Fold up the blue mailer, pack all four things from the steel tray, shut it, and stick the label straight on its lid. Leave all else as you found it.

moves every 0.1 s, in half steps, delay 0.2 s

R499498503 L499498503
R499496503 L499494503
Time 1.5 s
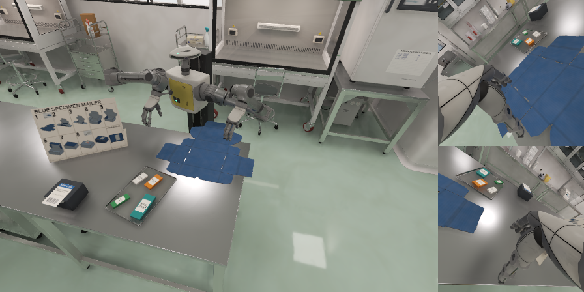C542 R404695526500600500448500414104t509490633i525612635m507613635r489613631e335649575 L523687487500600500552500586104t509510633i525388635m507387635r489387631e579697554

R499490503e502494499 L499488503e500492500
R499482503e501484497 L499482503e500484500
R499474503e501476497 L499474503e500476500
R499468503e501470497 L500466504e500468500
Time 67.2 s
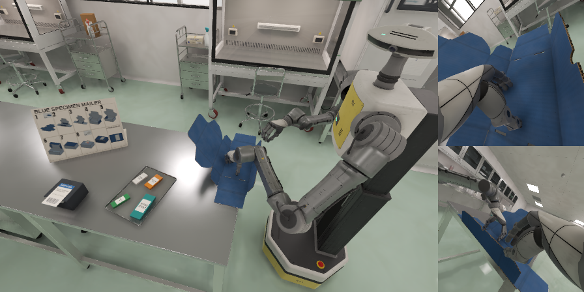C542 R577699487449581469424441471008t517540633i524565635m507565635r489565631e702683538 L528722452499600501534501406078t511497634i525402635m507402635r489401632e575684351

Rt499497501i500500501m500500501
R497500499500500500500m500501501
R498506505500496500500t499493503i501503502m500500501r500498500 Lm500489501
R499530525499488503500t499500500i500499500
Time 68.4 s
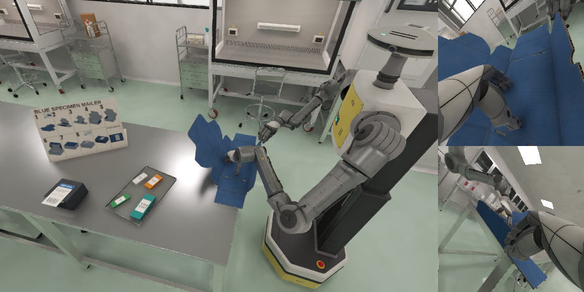C542 R576717503450577459441436451001t517542634i525559635m507559635r489558631e685657569 L528722452499600501534501406079t511497634i525402635m507402635r489401632e576684351

R434476478500476500500t502516494i498492496m500497498 Lm500492501
R433476481500470500500t503525489i497486494m500493497 Lm500494501
R441480469501466497500t503527487i497485493m499493496
R449482458501464497500t503525488m499494497 Lt500498500m500494501
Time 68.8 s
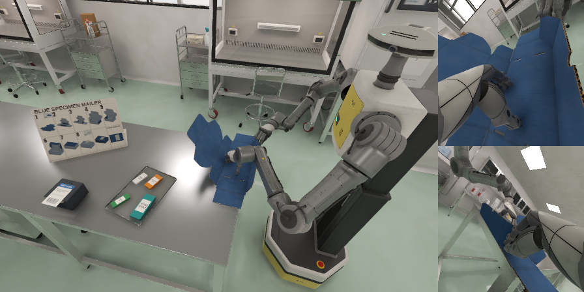C542 R566717496454576454447435445000t518546634i524556635m506555634r489555631e669657572 L528722452499600501534502406079t511495634i525402635m506398636r489401632e576684351

R452482450502466499500t503524488 Lm500495501
R459488438500472500500t502524489i498484493
R470492432499480498500t502524488e410488475 Lm500496500
R484496457501488497500t502524489e447492483 L503516496t500498500
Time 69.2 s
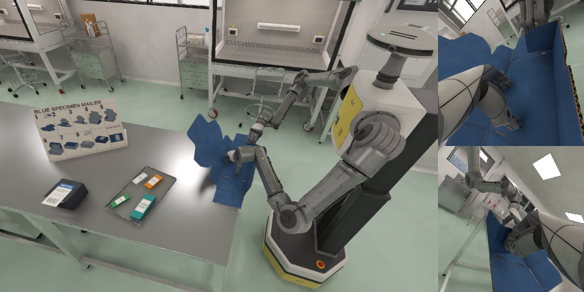C542 R555713487467576444462435434000t518549633i523557635m506552633r489555631e639646574 L528722452499600501534502406080t511496634i525402635m506399636r489401632e576685351

R496498487502496499500t502523489e481496493 Lm500497501
Rt502523489
Rt502523489 Lm500498501
Rt502523489 Lm500499501
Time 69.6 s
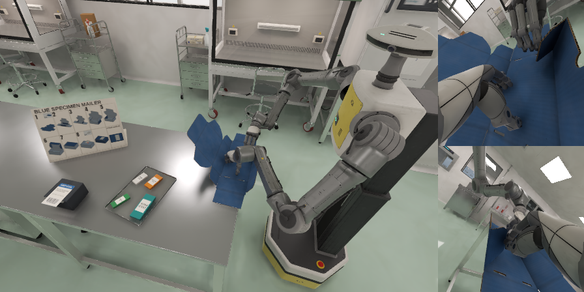C542 R551713478474577441468436430000t519550633i525557636m506552633r489555631e627644571 L528722452499600501534501406080t511496634i525402635m506399635r489401632e576684351

Rt502523489
R498500496t502523489 Lm500500501
Rt502523489i496483493
Rt502523489 Lm500501501
Rt502523488 Lt500499501
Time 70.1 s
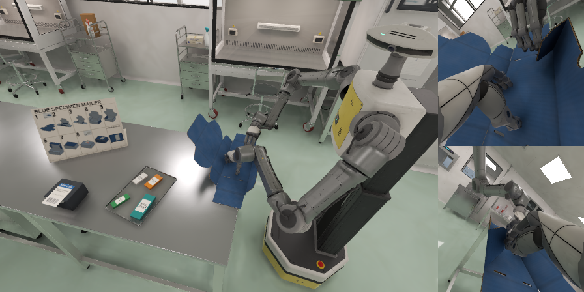C542 R551713478474577441469436430000t519550633i526558636m506552633r489555631e627644571 L528722452499600501534501406080t511496634i525402635m506399635r489401632e576684351

Rt502521489 Lm501502502
Rt502521490
Rt502522489m500496498 Lt500499500m501500501
Rt502522489 Lt500496500i500503500m500501500
Rt502521489 Lt500489500i500507500m500504500
Rt502521490 Lt501483500i500509500m500506500
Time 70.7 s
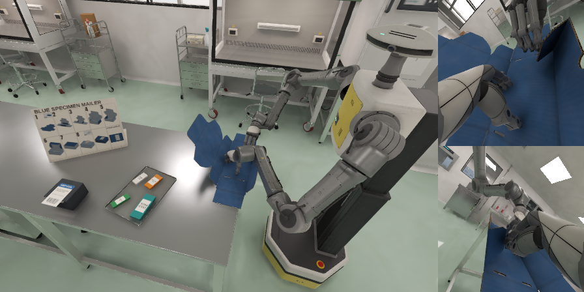C542 R551713478474577441469436430000t519551633i526558636m506551633r489555631e627644571 L528722452499600501535501406080t511497634i525402635m506399635r489401632e576684351

R499498498t502521489 Lt500486500i500505500
R498476510t502521489 Lt500491500i500502500m500505500
R499446525t502521489 Lt500495500i500500501
R505428529t502522489 Lt500497500i500499501m500502501
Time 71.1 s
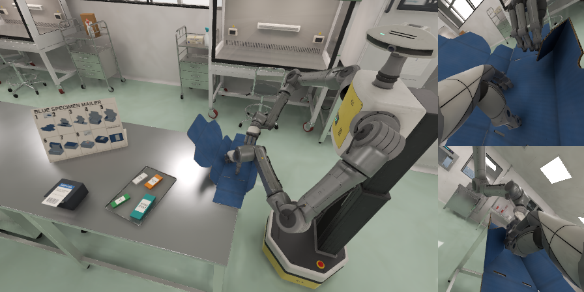C542 R551712478474577441468436430000t519551633i526558636m506551633r489555631e627644571 L528722452500600500534501406074t511494634i525406635m506401635r489401632e575684351

R516424523t502522489 Lt500498500i500498500
R504446540496508502500t502522489 Lt500499500
R481474567493516503500t502522489i495482492 Li500497500
R467494583491522504500t502522489 Lt500501500
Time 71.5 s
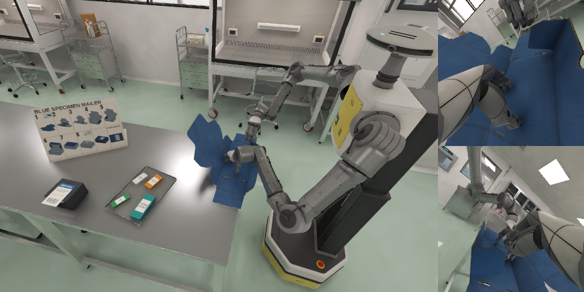C542 R552697485473577442468436430000t519551633i526558636m506551633r489555631e631633576 L528722452500600501534501406073t511494634i525406636m506402635r489401632e575684351

R460502588491524504500t502522489
R458518583494522505500t502523488 Li500497500m500499500
R452536576494520505500t502523488
R450548571494520505500t502523488e483540484
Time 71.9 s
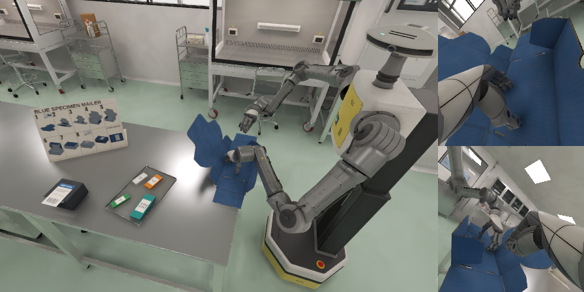C542 R544696503461572442460431440000t519550633i521559636m506551633r489555631e639633579 L528722452500600501534501406074t511494634i525406636m506403635r489401632e575684351

R450552566495518504500t502523488
R446556550495514504500t502523489 Lt500501500
R447560532497510504500t502523489
R448560507t502523489
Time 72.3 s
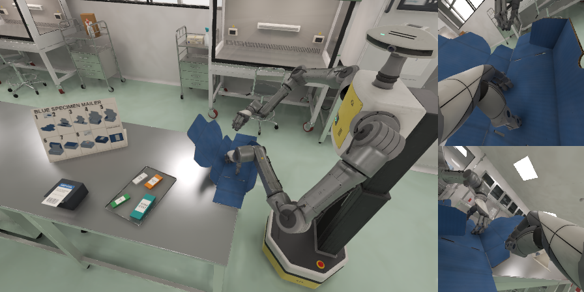C542 R533705518452568445455426449000t519550633i521559636m506551633r489555631e636640576 L528722452500600501534501406074t511494634i525406636m506403635r489401632e575684351

R451558486t502523488
R464544457t502523488
R480522432t502523488
R507496437502492499500t502523489
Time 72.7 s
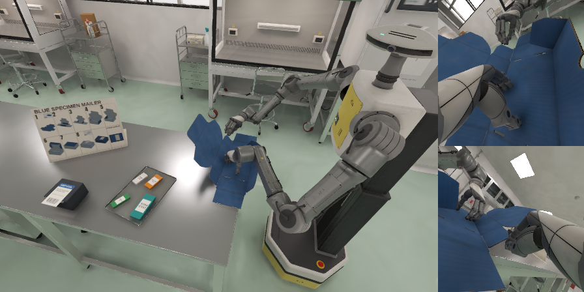C542 R522718519449566445455425451000t519550633i521559636m506551633r489555631e626650567 L528722452500600501534501406074t511494634i525406636m506403635r489401632e575684351

R532476447502478499500t503524489
R537466444500472500500t503524488
R532464438502476499500t503524489e483466510
R525464428508484494500t502524488
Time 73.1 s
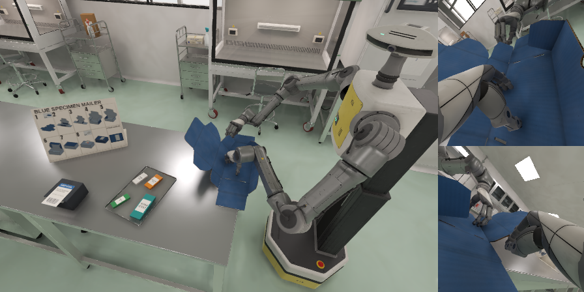C542 R525716508455567441460425447000t518549633i521559636m506550633r489555631e624651566 L528722452500600501534502406075t511497634i523410635m506402635r489401632e576684351

R515468422517492490500t502524488
R505476418519496489500t502524488
R494484419517498490500t502524488
R493492444510498493500t502524488
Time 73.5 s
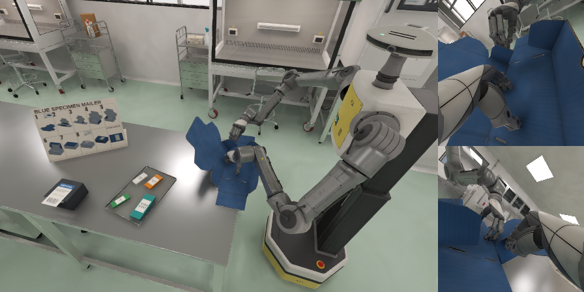C542 R530709492464574443461432437000t518550633i521559636m506550633r489555631e622644569 L528722452500600501535501406075t511496634i524409635m506402635r489401632e576684351

Rt502524488
R499498498500500500500t502524488
Rt502524488
Rt502524488
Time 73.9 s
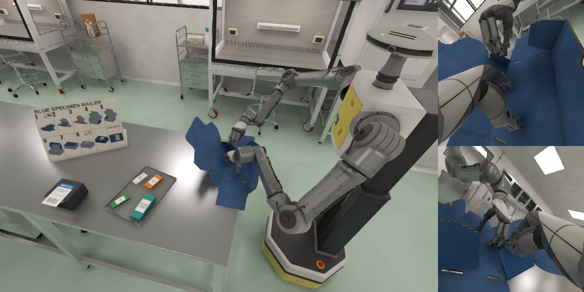C542 R529708483468579447459438433000t519550633i521559636m506550633r489555631e618643567 L528722452500600501535501406075t511496634i524409635m506402635r489401632e576684351

R502498499t502524488
R503478512t502524488
R504450527t502522489i501481492
R496436533502500499500t502520491i501483493m500498499 L504514498
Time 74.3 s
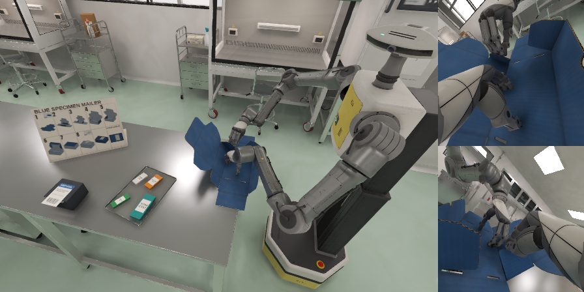C542 R529707483468578447459438433000t519550633i521559636m506550633r489555631e618643567 L528722452500600501535501406075t511496634i524409635m506402635r489401632e576684351

R487438528503500496500t502522489i498482492 L504512498
R505462502510504493500t501516493i496486494m500500499r500502500 L504496494497498499500
R534488470520506486500t500505498i499491497m500502501r500501500 L504478489497496499500
R556500455527508483500t498492501i501500499m501508502r500505500 L503460488498496501500m500501500r500501500
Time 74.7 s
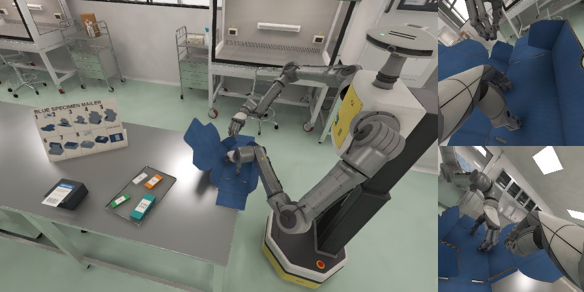C542 R528695489468580449458440432000t519551633i524559636m506551633r489555631e619632572 L528722452500600501535501406075t511496634i524408636m506402635r489401632e576684351

R559502452527508483500t499493502i499498499m501505502r500501500 L505452487500496500500t500498500r500500499
R543500459527508483500t498492501i499502499m500507501r500504500 L503454479505500502500t500497500r500503500
R521498470524506482500t499496501i500501500m500502501r500501500 L500460469513504505500t500491500i500504500m500503500r500506500
R501496479523506482500t499495500i500504500m500505500r500504500 L499466456520508506500t500498500i500502500r500502500e526494443
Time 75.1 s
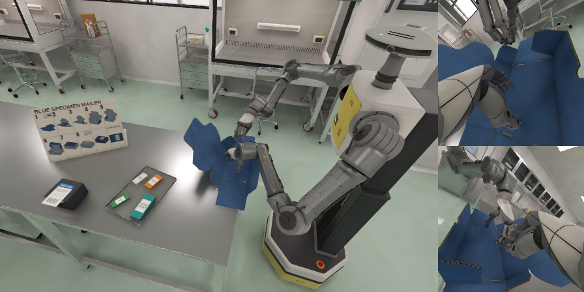C542 R539696481477592467447460425000t518544634i525558636m507557635r489559631e621629574 L528714449500600501537501407076t511494634i525403636m506402635r489402631e575683349

R488492488521506483500t500498500i500501500m500501500r500501500 L500470449528510507500t501497500i500504500m500505500r500503500e537492429
R482490491521504483500t499496500i500504500m500504500r500504500 L501470446531512509500t501496500i500506500m500507500r500505500
R480490494521504483500t500499500i500501500m500501500r500501500 L503470445531512509500t501495500i500509500m500510500r500506500
R480490494522504485500t499496500i500504500m500504500r500504500e439438461 L502470444531512509500t501493500i500510500m500511500r500507500
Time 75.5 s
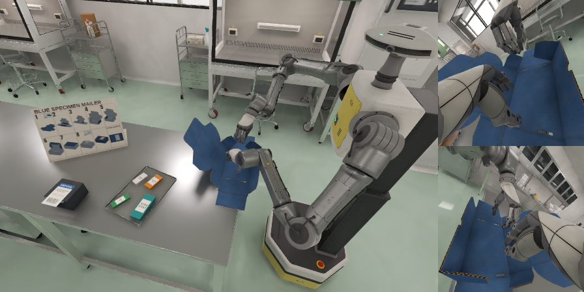C542 R539695478488598484439480423005t517540634i525561635m506561635r489562631e612619571 L528707441495598518531519407066t512489634i525407636m506407635r489407631e580681337

R481490493520504486500t499494500i500506500m500506500r500506500e444442458 L501474446530514508500t501491500i500510500m500510500r500508500
R489492496513504489500t499491500i500510500m500509500r500510500 L501482464520510506500t501497500i500505500m500504500r500505500
Rt498490500i500511500m500511500r500511500 L500492487t500497500i500504499m500503500r500505500
R501498502502500499500t498490500i500510500m500510500r500510500 Lt500497500i500502499r500504500
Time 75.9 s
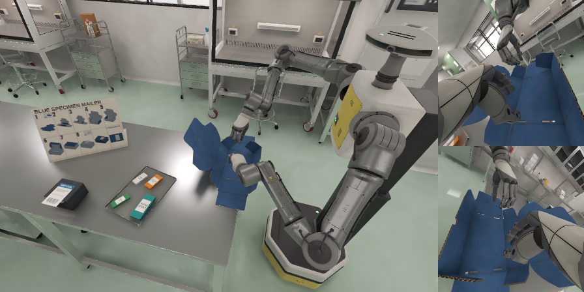C542 R535694478499600498436498423017t516534634i525567635m507567635r489568631e599606563 L528700430491591540520541411044t514480634i525419636m506420635r489416631e587674319

Lt500494500i500504500
Lt500501500i500499500r500501500
Lt500501500i500499500
Lt500501500
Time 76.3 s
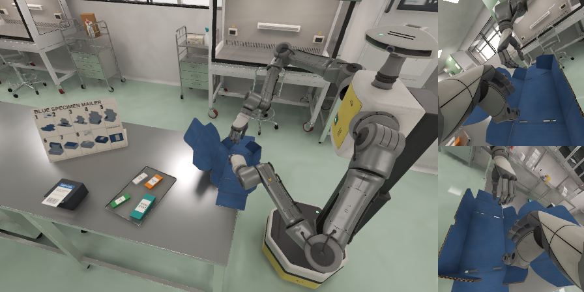C542 R534694478500600500435500424039t514523634i525578635m507578635r488579631e597603561 L527700430491591541520542411038t514476634i525423635m506422635r489421631e588672317

Lt500499500
R505498502
hold
hold
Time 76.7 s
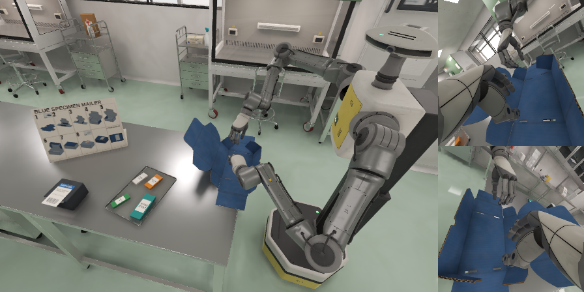C542 R534694478500600500435500424040t514523634i525579635m507579635r488579631e597603561 L527700429491591541520542411040t514478634i525421635m506422635r489421631e588672317

hold
R505508491500496500500t500498500i500502500m500502500r500502500 L495498485507498501500t500498500i500501500m500502500r500503500
R506516484500492500500t500499500i500501500m500501500r500501500 L488500470512498503500t501496500i500503500m500504500r500505500
R506520480500490500500t499496500i500504500m500504500r500504500 L487502464515500504500t501496500m500504500r500505500
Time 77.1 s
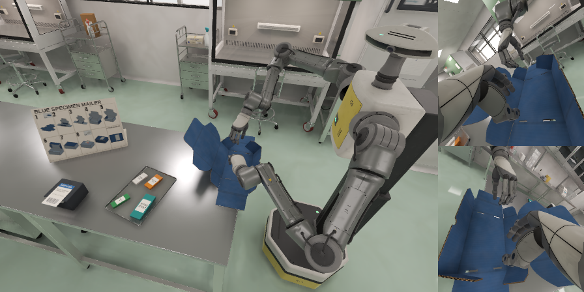C542 R535694478500600500436500424040t514523634i525579635m507579635r488580631e597603561 L527700429491590542520543412040t514477634i525421635m506422635r489421631e588672317

R507520481501488502500t500499500i500501500m500501500r500501500 L485502465515500504500t501496500i500505500m500504500r500505500
R507518481500488500500t499496500i500504500m500504500r500504500 L485500465515498504500t501497500m500504500r500505500
R506518484500490500500t500499500i500501500m500501500r500501500 L486500467515498504500t501495500i500504500m500504500r500505500
R507518483498490501500t499496500i500504500m500504500r500504500 L486500467515500504500t501497500i500503500m500504500r500505500
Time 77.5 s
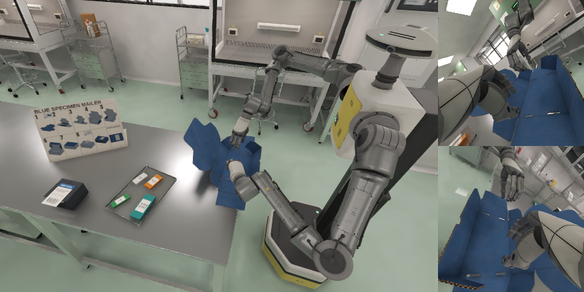C542 R536698473500600500442500418046t514520634i525582635m507582635r488582631e594605559 L523700422488585552519553417030t515473634i525426635m506427635r489427631e590668310

R507522483498490501500t500499500i500501500m500501500r500501500 L484502466514500502500t501496500i500505500m500504500r500505500
R505530487500490500500t499496500i500504500m500504500r500504500 L470508466515498504500t501494500i500507500m500504500r500505500
R504540489500492500500t499494499i500506500m500506500r500506500 L457518465517496503500t501497500i500504500m500504500r500505500
R505552496500492500500t499492499i500508500m500508500r500508500 L439528465517496503500t500497500i500504500m500504500r500506500
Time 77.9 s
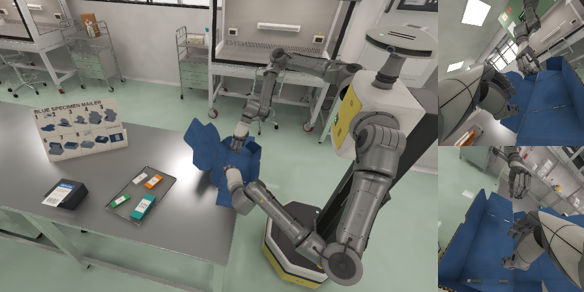C542 R536703470500600500449500414052t513517634i525585635m507585635r488586631e591607555 L519700414485578561518563424020t516468634i525431635m506432635r489434632e594667308

R504560500500492500500 L428534466516496506500t500497500i500504500m500504500r500506500
R501552502 L437536479513498505500m500504500r500506500
R503540501500498500500 L455538495508498503500t501496500i500504500m500504500
R504530503 L469536508503498501500t501496500i500504500m500504500r500503500
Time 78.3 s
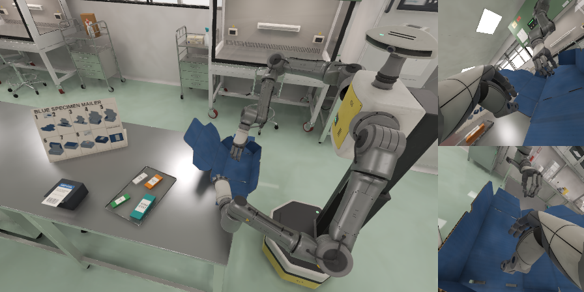C542 R537715468501600500454500411068t512509634i525593635m507593635r488594631e588614552 L505707407481569570518573434010t516463634i525437635m506437635r489441632e595677317

R504524500 L475536517i500504500m500505500
R504520500499500503500 L478536519t501496500i500504500m500505500
R503520501 L480532518i500504500
R502514504 L489518510t501496500
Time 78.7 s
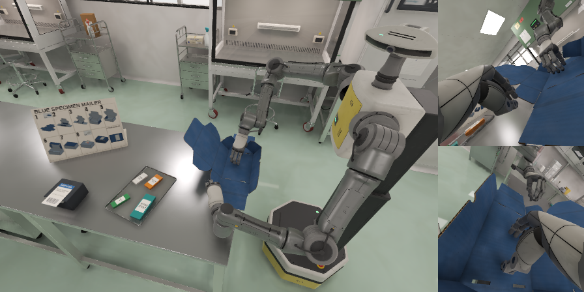C542 R537722468501600500454500411068t512509633i525593635m507593635r488594631e588620550 L498715409480566572518575436001t517459634i525442635m506443635r489445632e590682327

Rt500500501i500501500 L497506504t501497500
Rm500501501 Lt501490497i499506498m500503499
Rm500502501 Lt503475488i497515493m500508496
Ri500502500 Lt505461478i494523488m499512494
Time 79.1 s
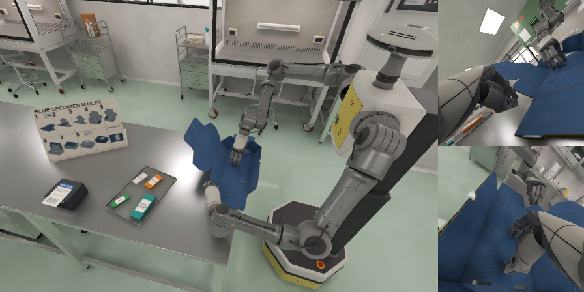C542 R537722468499600499455499411068t512508634i525593635m507593635r488594631e588622550 L496719411480567572518575436000t517456634i525444636m506445635r489445632e587683332

Lt506460475i493525487m499512493
L498498501t505463476i492524487
Rt500499500m499503501 Lt504466478i492527486m500503498
L499498503t504467478i492528485
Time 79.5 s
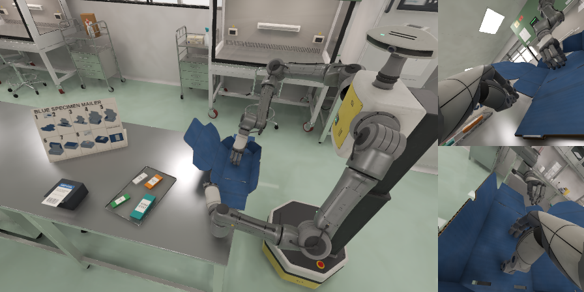C542 R537722468500600500454500411068t512509634i525593635m507593635r488594631e588621550 L495719411480567572518574436000t519447631i527443636m505456630r489445632e587683332

Ri500502500 Lt504467478
Ri500503500 Lt504467478
Lt504467478
Rm499504501 L507502519t504467478
L519506553t504467478
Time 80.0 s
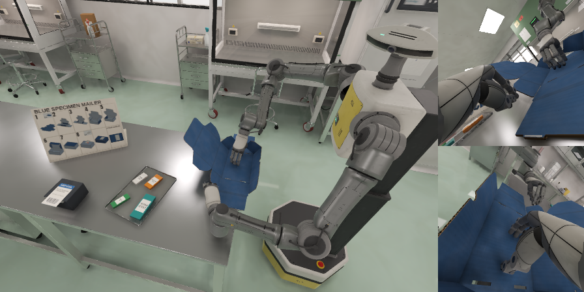C542 R537722468500600500455500411069t512508634i525594635m507593635r488594631e588621550 L495719411480567572518574436000t519446631i527443636m505458629r489445632e587683333

L531500560500506500500t504467478e502506513
Rm500505502 L540480541500518500500t504467478
L548468530500526500500t504467478
Rt500503501m501506502 L551458533500526500500t504467478
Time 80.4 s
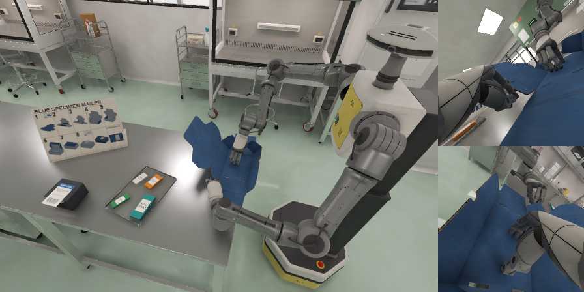C542 R536722469499600500454499411071t511505634i524593635m505592635r488594631e588622550 L500719419482567572516574435000t519446631i527443636m505458629r489445632e587685334

Rt501504501 L555458545493520499500t504467478
Rt500503500i500499500m501504501 L552460557482512500500t504467478
Rt500508500i500495500m501501500 L545470570477506498500t504468478
Rt501516499i500491500m501498500 L533480577479502497500t504468478e462474496
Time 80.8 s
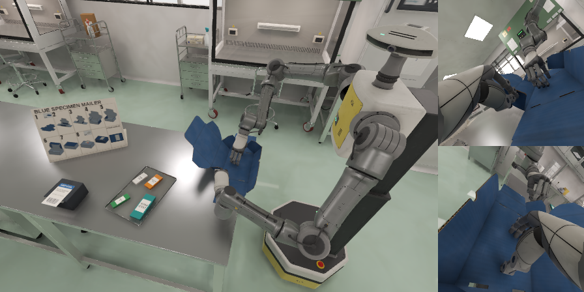C542 R536722469499600500454499411072t511506634i525596635m506592635r488594631e589622551 L511711428494570571506572430000t519446631i527442636m505458629r489445632e586682331

Rt501523499i499488500m500496500 L521488561487500500500t504468478e467482505
Rt501519499i499490500 L510494531t504468479m500501500r500502500
Rt501513499i499494500m500499500 Lt504468479m500499500r500499500
Rt500506500i500498500m500502500 Lt504470480i492527486
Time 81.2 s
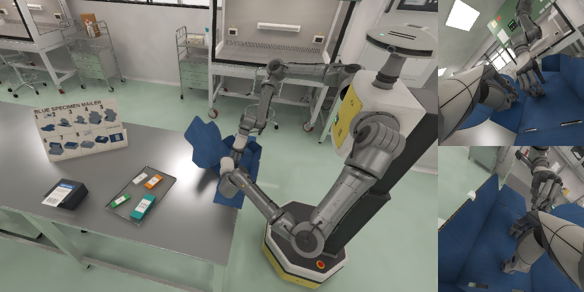C542 R536722469499600500454500411063t512511634i525590635m506590635r488594631e588622550 L517707441496579562505562421000t520446631i527442636m505458628r489446631e580677329

Rt499502500i501500500 Lt503475485i493524488m500498501
Rt499500500i500501500m500503500 Lt504470481i492527486m500500501
Rt499499500i500502500 Lt504469480m500501500
Rt499498500 L497482493t503472483i493526487m500499500
Rt499497500i501503500 L487452477t503474484i493525488
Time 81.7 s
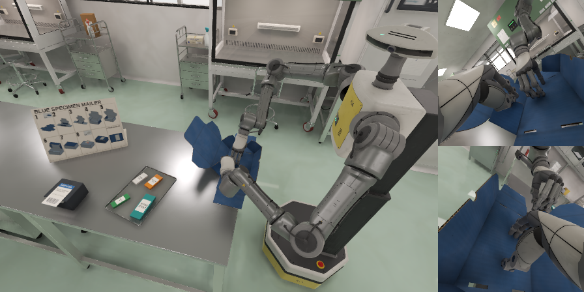C542 R536722468500600500454500411060t513514634i524589635m506590635r488594631e588621550 L517707441496579562505562422000t519446631i527442636m505457629r489446631e580677330

L479434466t502478487i494522489m500497501r500498500
Rm500502501 L476438460502500499500t500491495i496513494m500492503r500496500
Rt499496501 L489452445506502499500t498506502i498504498m500487506r500496500
L513470421511504499500t497515504i499497499m500487505r500493500
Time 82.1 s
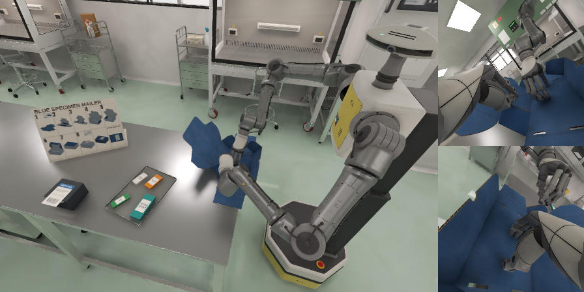C542 R536722468500600500454500411060t513514633i524589635m506591635r488594631e588621550 L514699436496579562505562422000t519446631i526441637m505456629r489445631e578673326

L528484406513504498500t498511503i499500499m501490504r500497500
Rt499496500 L528490411513500496500t498511502i500497500m501491502r500496500
L518498436510494489500t499504500i500499500m501496500r500499500
L502508468509486478500t499505500i500495500m500495500r500496500
